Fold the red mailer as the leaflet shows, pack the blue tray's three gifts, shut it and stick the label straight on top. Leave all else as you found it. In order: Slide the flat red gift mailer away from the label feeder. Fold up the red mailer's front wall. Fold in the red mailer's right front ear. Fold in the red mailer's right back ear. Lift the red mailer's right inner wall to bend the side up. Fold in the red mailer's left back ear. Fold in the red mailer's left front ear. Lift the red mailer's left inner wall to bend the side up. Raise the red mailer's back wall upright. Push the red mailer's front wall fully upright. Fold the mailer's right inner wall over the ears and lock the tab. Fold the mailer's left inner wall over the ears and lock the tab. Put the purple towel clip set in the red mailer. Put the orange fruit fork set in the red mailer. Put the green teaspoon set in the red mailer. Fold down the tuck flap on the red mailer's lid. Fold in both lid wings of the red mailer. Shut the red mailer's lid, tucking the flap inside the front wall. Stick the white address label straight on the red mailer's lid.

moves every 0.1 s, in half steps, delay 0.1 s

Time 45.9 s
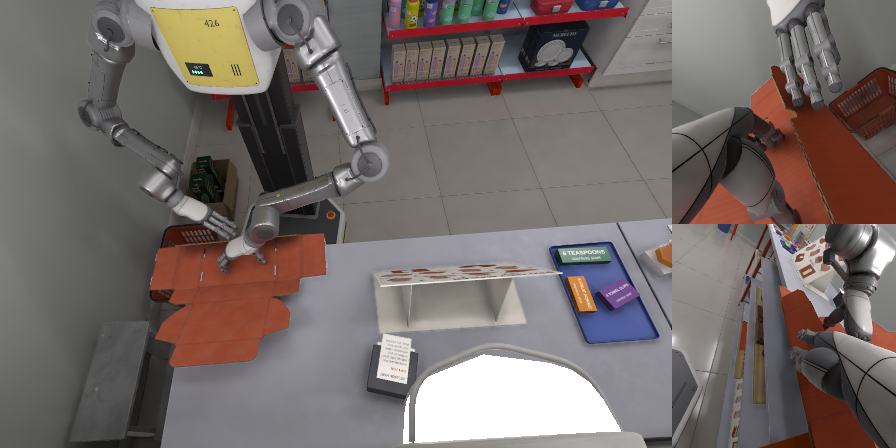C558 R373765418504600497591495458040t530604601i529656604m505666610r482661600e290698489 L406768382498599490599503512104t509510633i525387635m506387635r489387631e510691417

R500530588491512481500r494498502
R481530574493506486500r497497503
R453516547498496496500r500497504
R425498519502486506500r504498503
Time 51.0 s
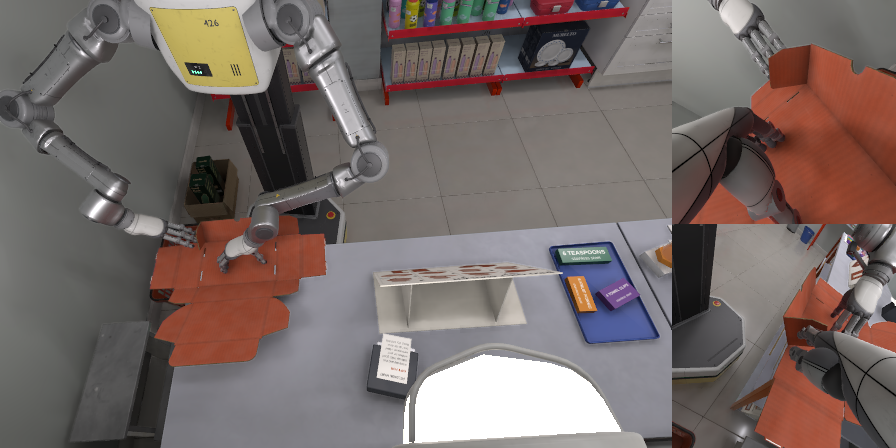C558 R335757401483599500599517501040t530604601i529655603m504666610r481657605e270663455 L406768382498599490599503511104t509510633i525388635m507387635r489387631e510691417

R448504498500508500500
R455500457500510498500
R454496423500514496500
R463496402500514496500
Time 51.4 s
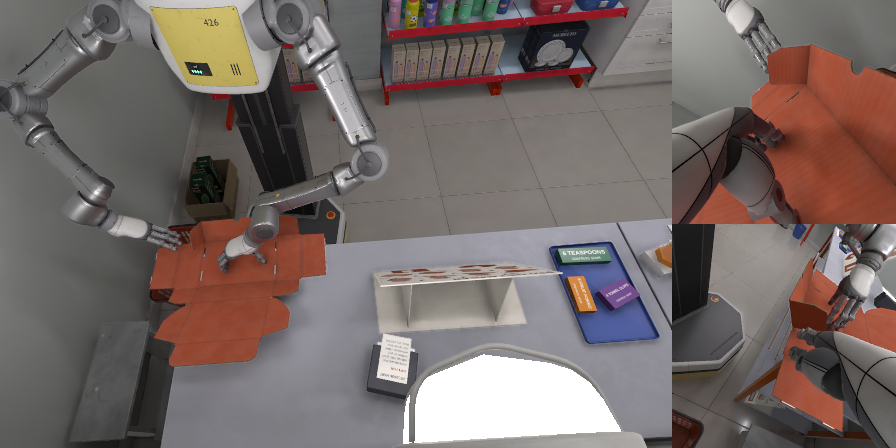C558 R323758398484599500599516494040t530604601i529655605m505666610r481657605e267659459 L406768382498599490599504511104t509510633i525388635m507387636r489387631e510691417

R475498398500512500500 Lm500506501
R491498396500510502500
R503500396500508504500
R508502393498508504500
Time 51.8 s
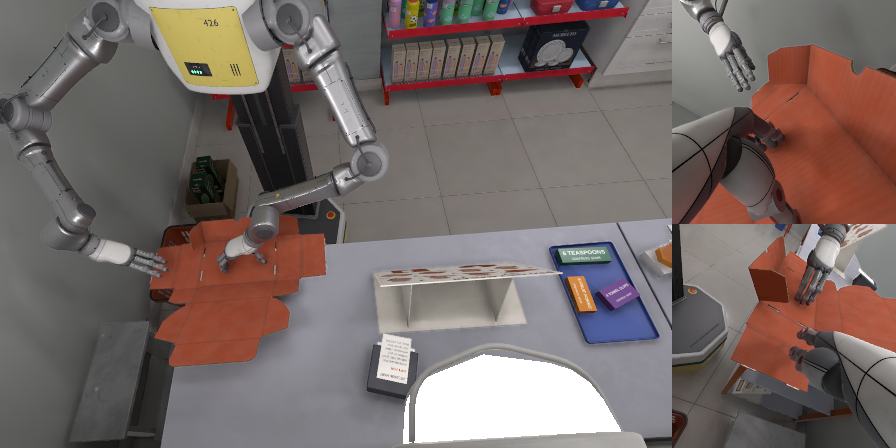C558 R318758376486599502598514486040t530604601i529655605m505666610r481657605e273661448 L406768382498599490599504511104t509510633i525388635m507387635r489387631e510691417

R511502395498508504500
R509508399498506504500
R510516409498504504500
R510532441498504504500
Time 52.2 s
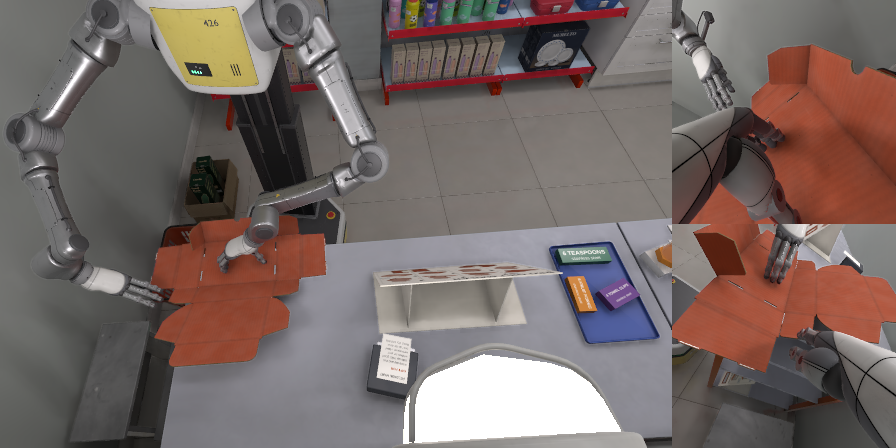C558 R320760354484599503597516481040t530604601i529655605m505666610r481657605e285666432 L406768382498599490599503511104t509510633i525388635m507387635r489387631e510691417

R512544475e551522462
R532538498
R553514508498498500500
R552476530500492500500 Lt501493502
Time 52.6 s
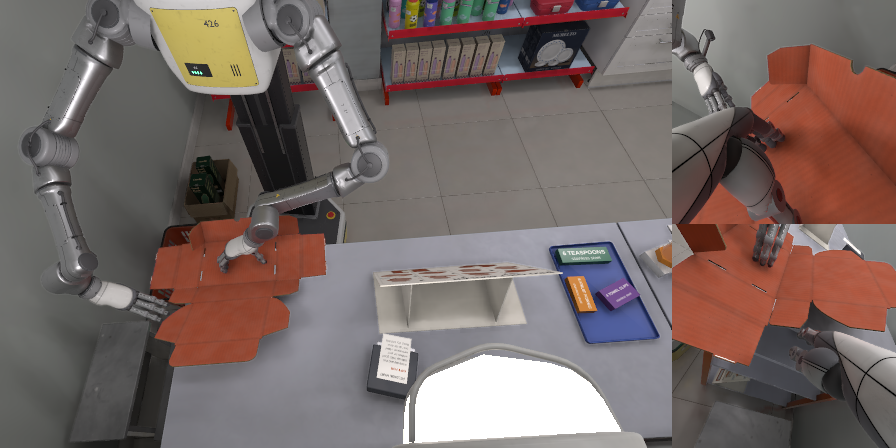C558 R324768349483598503596517480040t530604601i529655605m505666610r481657605e296670424 L406768382498599490599503511104t509510633i525387635m507387635r489387631e510691417

R542446549500482500500
R550446561500472500500i504502498 Lt501493502
R564458558500468502500i505501498
R577476541500476500500i503501498
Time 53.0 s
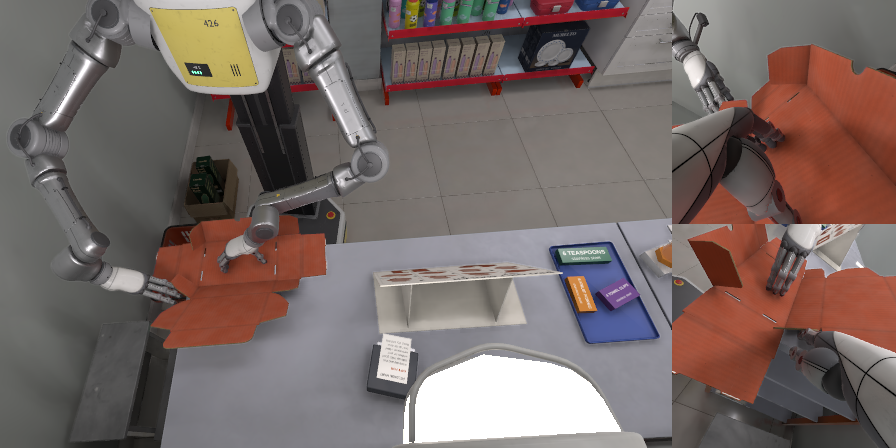C558 R335759358483598500598517493039t530604601i527654606m505666610r481657605e289667428 L406768382498599490599503511104t509511633i525388635m507388635r489387631e510691417

R582498524502486500500
R579526514i500501499e538522477
R566538503i499500501m501503497
R534528500m500502498 Lt501492502
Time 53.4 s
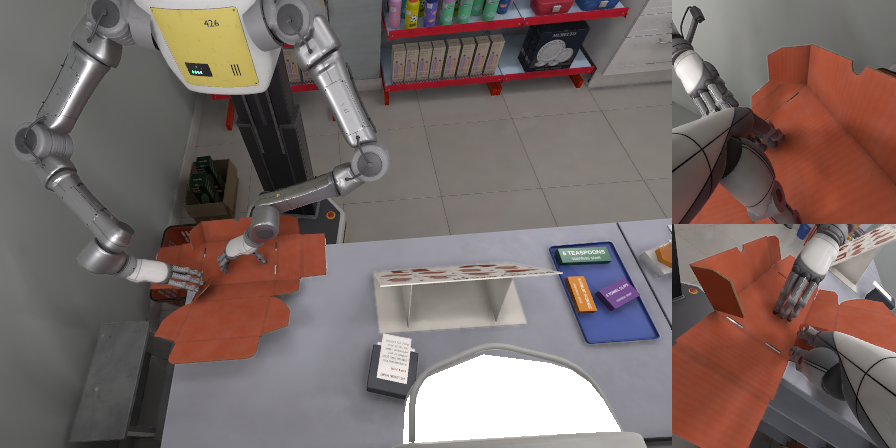C558 R351760363482598500598518502040t530604601i530656604m505665611r481657605e292668426 L406768382498599490599503511104t509511633i525388635m507388635r489387631e510691417

R500502502
R458474503 Lm499505501
R426458499498504500500i500500499m500499501
R407474489500510500500
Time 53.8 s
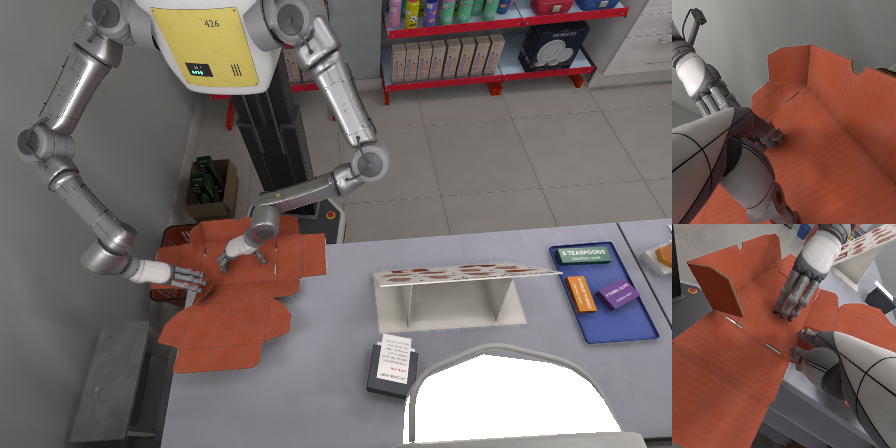C558 R348759363482598500598518502040t530604601i529655605m505667609r481657605e293669426 L406768382498599490599503511104t509511633i525388635m507387635r489387631e510691417

R405502485500514500500i499500500
R422514502500514498500 Lt501491502
R444510530500510498500
R458506565500508498500e454488553
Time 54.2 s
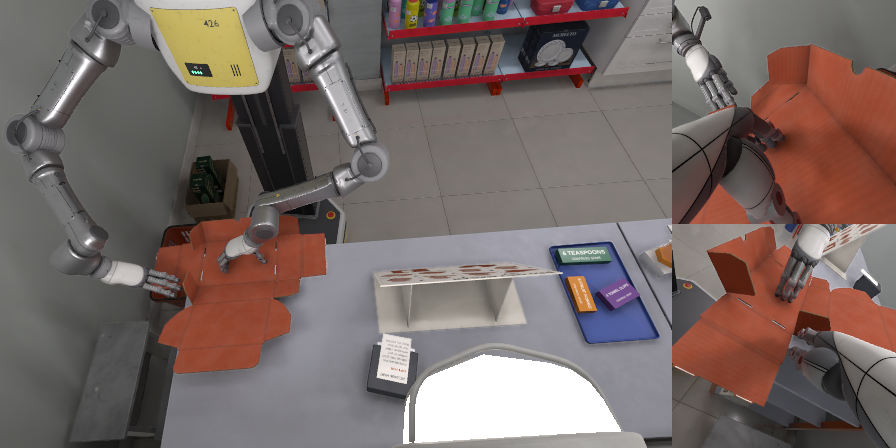C558 R330759362484599501598516493040t530604601i529655604m505666610r481657605e286666431 L406768382498599490599503511104t509511633i525388635m506388635r489387631e510691417

R466502589500508496500 Lt501490503
R467502603500508494500 Lt501489503
R467502605500508494500
R469504602500508496500 Lm500504502
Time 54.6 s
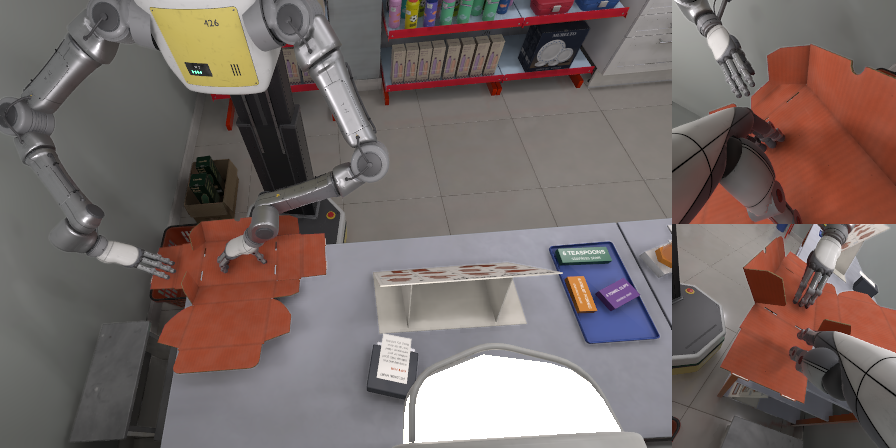C558 R323760380487599501598513487040t530604601i528655605m505666610r481657605e274663446 L406768382498599490599503511104t509510633i525388635m506388635r489387631e510691417

R469504602500508494500
R469502602500506494500
R469502602500506494500e467464572
R469502598502508496500
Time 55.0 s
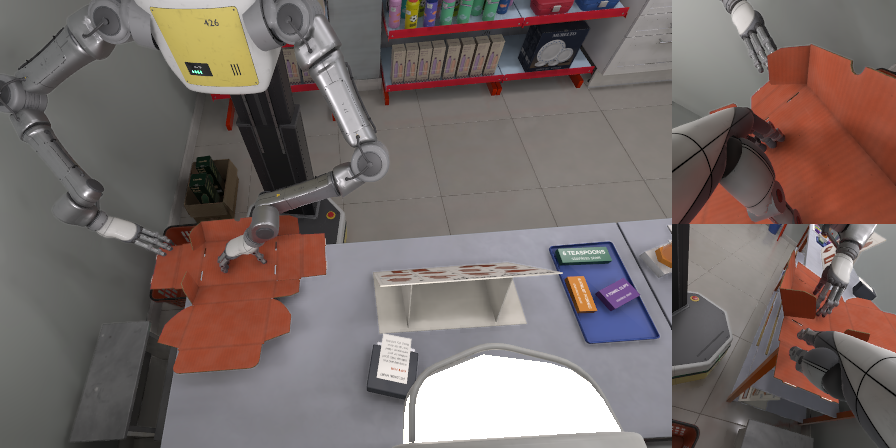C558 R316760402490600500598509482040t530604601i528655605m505666610r481657605e265658464 L406768382498599490599503511104t509510633i525388635m506387636r489387631e510691417

R472502588502508496500
R484502553
R495500518
Lm500504501
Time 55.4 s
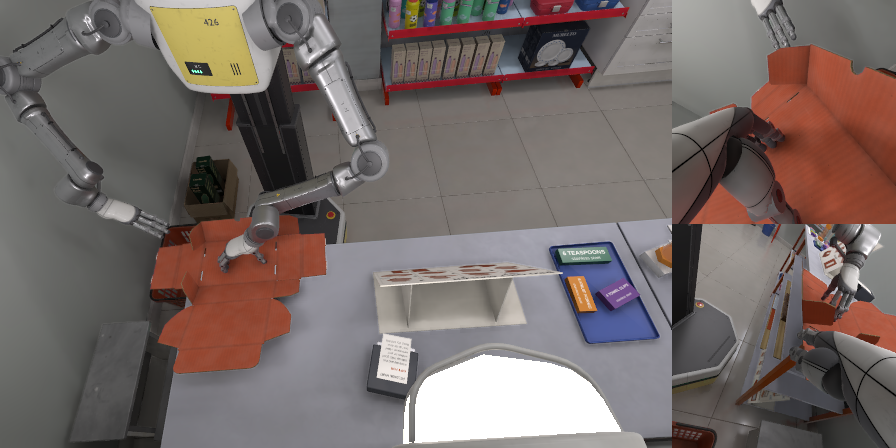C558 R311761417493600501597507478040t530604601i528655605m505666610r481657605e260651477 L406768382498599490599503511104t509510633i525388635m506387636r489387631e510691417

hold
hold
hold
R489518521497512490500
